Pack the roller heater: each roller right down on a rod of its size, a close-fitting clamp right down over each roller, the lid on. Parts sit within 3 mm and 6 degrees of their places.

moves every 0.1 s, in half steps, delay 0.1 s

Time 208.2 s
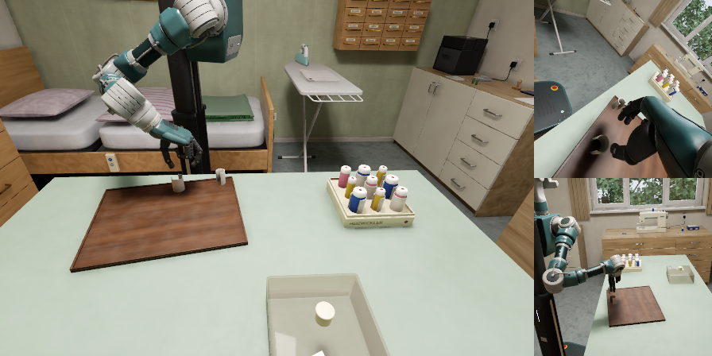C533 R438597421500600500593500536043t515518624i524576626m506576625r490541566l479539560e377552480

R488530503502492502500
R498514502
R502504502
hold
hold
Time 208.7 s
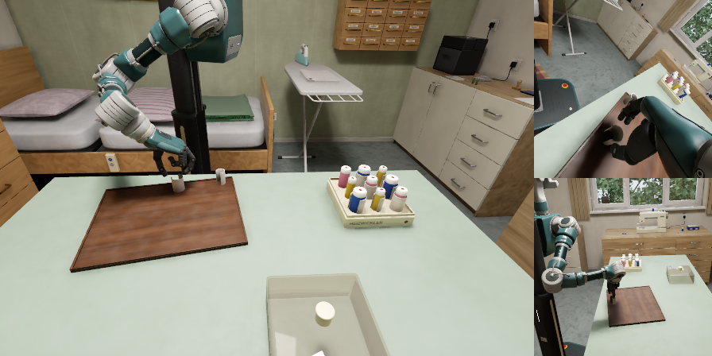C533 R433603422499600500591501542043t515518624i524576626m506576625r490541566l479539560e377552480

hold
hold
R506500499
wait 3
R502510502
R504522502498500500500
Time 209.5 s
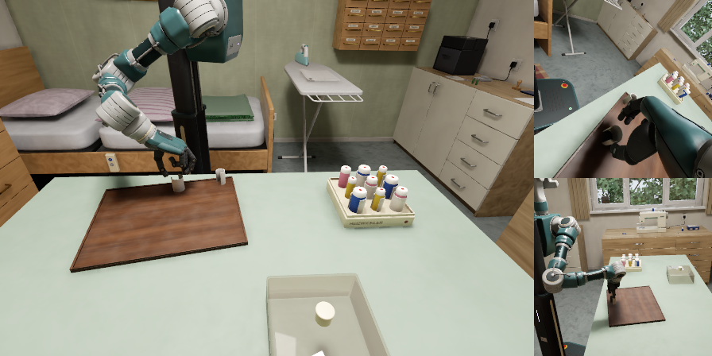C533 R434603421499600500591501542043t515518624i524576626m506576625r490541566l479539560e377552480

R504528500
R502528500
R502520502
R502512502
R502506500
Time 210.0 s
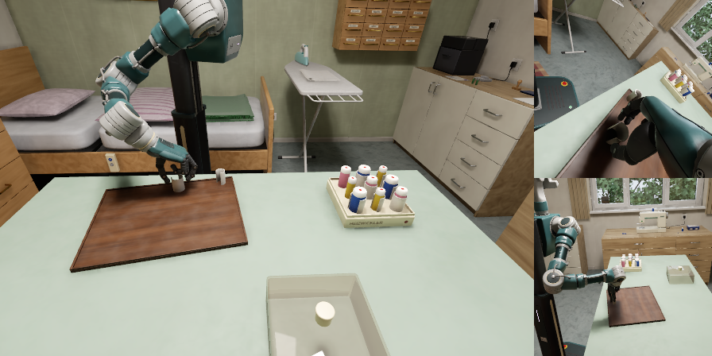C533 R434609421499600500591501542043t515518624i524576626m506576625r490541566l479539560e378554480

hold
hold
Rt500503500i500497500m500498500
Rt500509500i500494500m500492500
Rt500505500m500490500
Rt500504500i500494500m500495500
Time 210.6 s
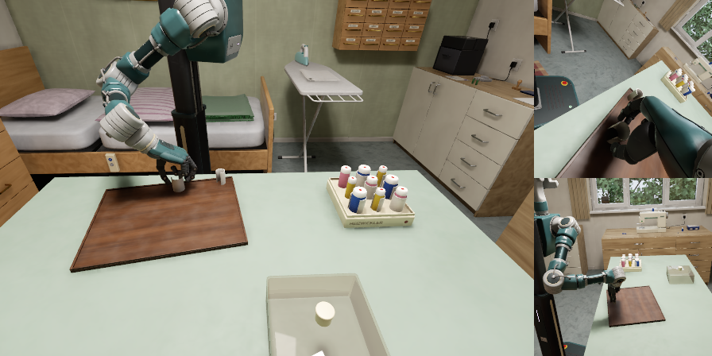C533 R434610421499600500591501542037t515521624i524573626m506573625r490541566l479539560e379554480

Rt500499500i499497500
Rt500505499i499498499l500500499
Rt501509498i499498499m500497499r500500497l500500497
Rt501506499i500499500m500499500
R502494502t501505499i500497500m500497499r500500497l501500497
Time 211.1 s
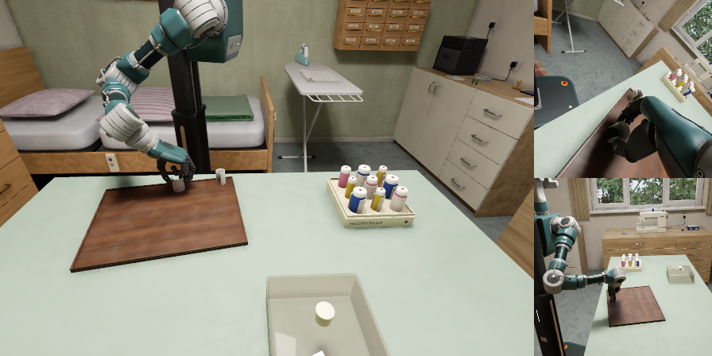C533 R434610421499600500591501542029t515525624i524569625m506569625r490541565l479539559e379554480

R504474502t500506499i500496499r500500497l501501498
R508448501500498500500t500507499i499495499m500496499l501501498
R524426501500494500500m500496499r500500497l500500498
R544416501500488500500t501508498l500500498e495492457
R568422500500486500500t501509498i500495499m500496499r500501497l500500498e519524444
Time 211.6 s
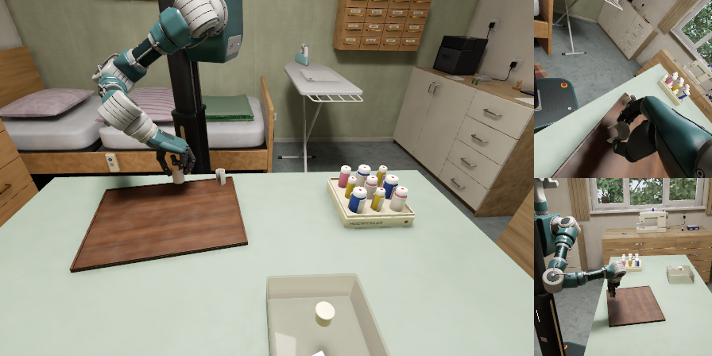C533 R436600421499600499590501543029t515525624i524569625m506568625r490541560l479540555e377551478

R587436496500486500500t501510498l500501498e533536425
R603454496500484500500t501511497i500494498m500495498r500501498
R609468497500484500500t501511498i499494499r499501498l500501499
R613482498500486500500l500501499
R615490498500486500500r499501499
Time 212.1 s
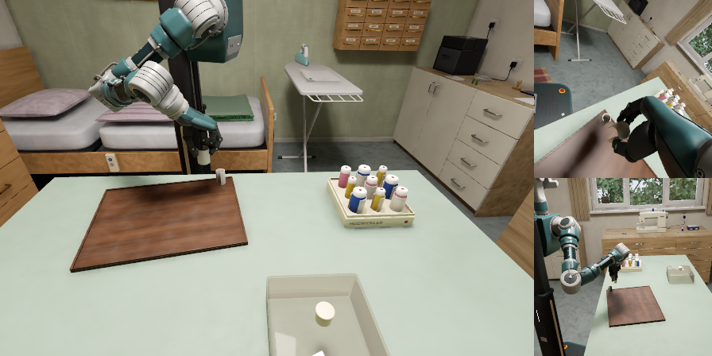C533 R458585421499600499583501555028t515526624i524569625m506568625r490542557l479541552e384557458

R615494498500486498500e557498392
R615498498500486498500
R615500500500486498500
R617500500500484498500
R615500498500484498500
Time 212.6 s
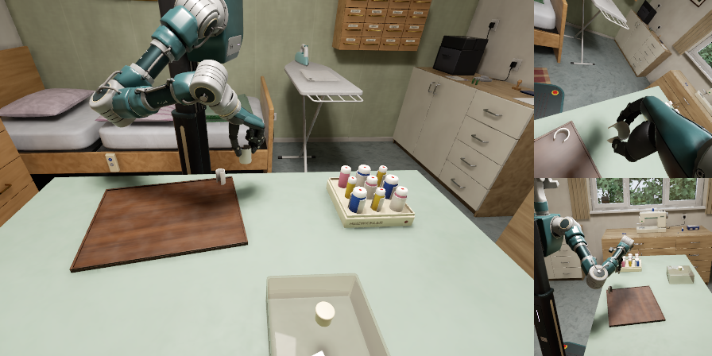C533 R488584420498600499575502566028t515525624i524569626m506568625r490542556l478542551e400557431

R615500498500486498500
R617498500500486498500
R615498500500486498500e609484445
R615498500500484496500e615496464
R615500502500484496500e623510483
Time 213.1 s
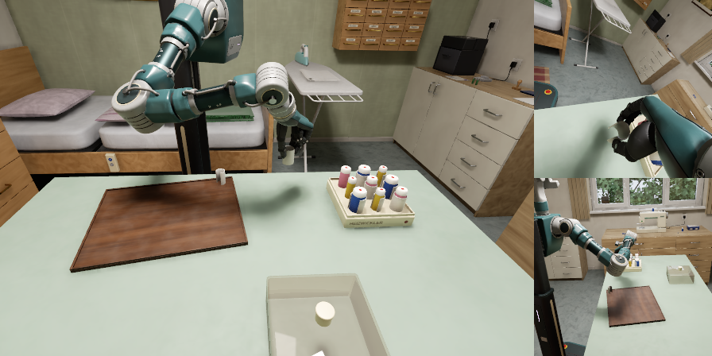C533 R518584419497600499566502575028t515525624i524569626m506568625r490542556l478542551e427551410

R615500502500486498500e627516497
R611498501500486498500
R600498502500486496500
R584498502500488496500
R566498504500492498500
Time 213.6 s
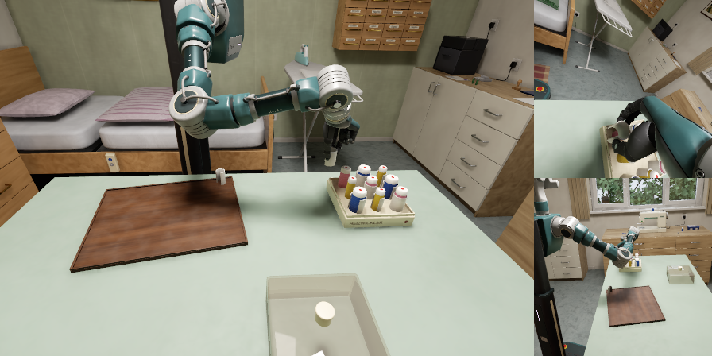C533 R547585419498600499555502583028t515525624i524569626m506568625r490542556l478542551e460554410

R548498504498494500500
R526498503
hold
R498498502500500498500
hold
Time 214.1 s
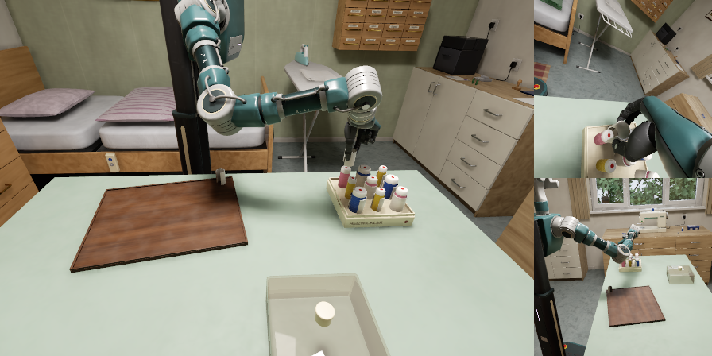C533 R558585419498600499551502586028t515525624i524569626m506568625r490542556l478542551e472553413

hold
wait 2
R498498504
R495498505
hold
hold
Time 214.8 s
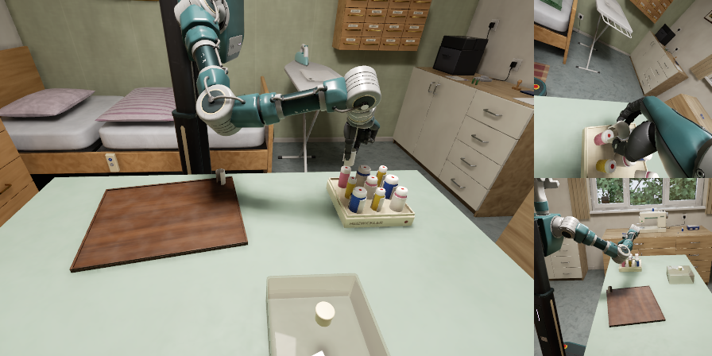C533 R558585419499600499551501586028t515525624i524569626m506568625r490542556l478542551e471553412

R498500502
hold
R498502502
R498510502
R500518502
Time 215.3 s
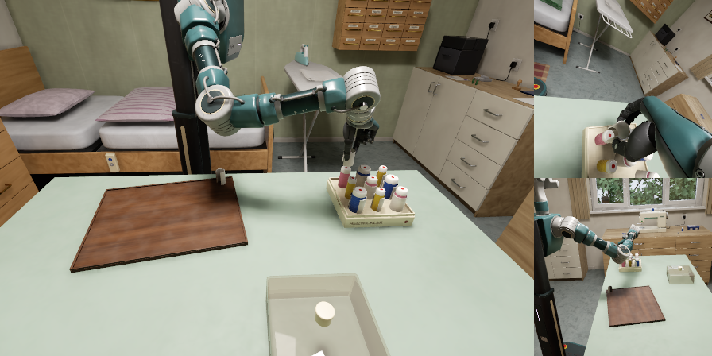C533 R557585419499600499551501586028t515525624i524569626m506568625r490542556l478542551e471553412

R500520502
R500520502
R498526502
R498536504
R500544504
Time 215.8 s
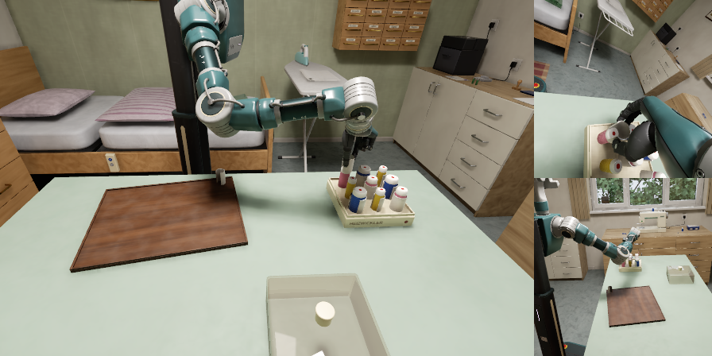C533 R557591419499600499551501586028t515525624i524569626m506568625r490542556l478542551e471555414

R500544504
R500538502
R500532502
R500526502
R500518502
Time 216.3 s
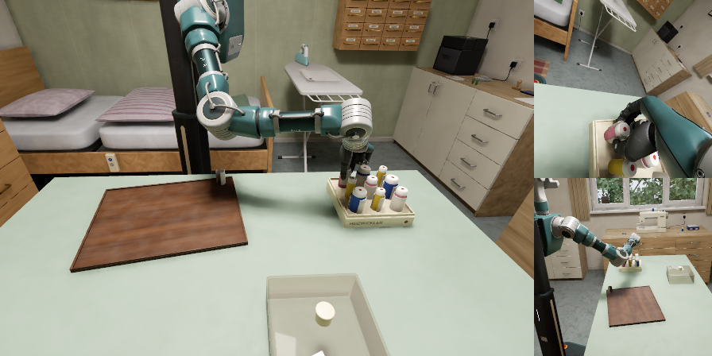C533 R557602419499600499551501586028t515525624i524569626m506568625r490542556l478542551e471558416

hold
R498500504
hold
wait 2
Rt500507498i500496499m500498499
Rt500501500i500499500m500499500
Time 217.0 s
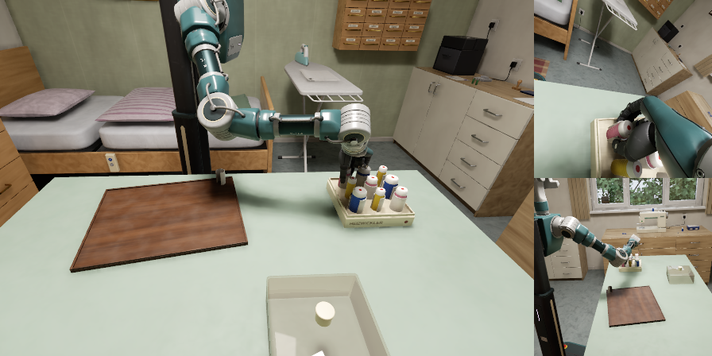C533 R558604419499600499551501586028t515525624i524569626m506568625r490542556l478542551e471559417

Rt500499500i500501500m500501500
Rt500499500i500502500m500501500
Rt500498500i500502500m500502500
Rt500498500i500503500m500503500
Rt500497500m500503500
Rr500500503l500499501
Rr500499504l501498505
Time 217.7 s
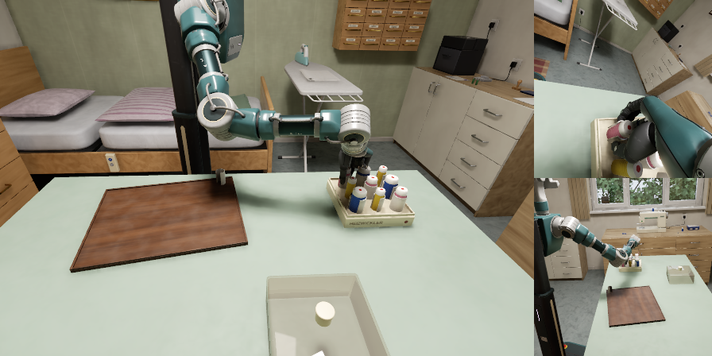C533 R557604419499600499551501586036t514521624i524573626m506572625r490542556l478542551e471559417

Rr500500505l500499504
R500490502r500499506l500499503
R500466502r500499506l500500502
R490442503500502500500
R463430504500510500500l501500502
